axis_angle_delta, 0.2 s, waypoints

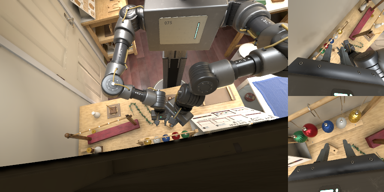R 533 -89 187, 41 4 -91, 10 -100 0, 44. L 569 -37 454, 29 -30 -91, -71 -71 0, 26. Base. Camera 700 -60 1104, -36 -16 -92, -9 99 -14

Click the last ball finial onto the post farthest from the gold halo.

right position: -1.2 4.1 -3.6; rotation: 0.09 -0.06 0.99 3.0
left position: 0.0 0.0 0.0
base: 0.0 0.0 0.0
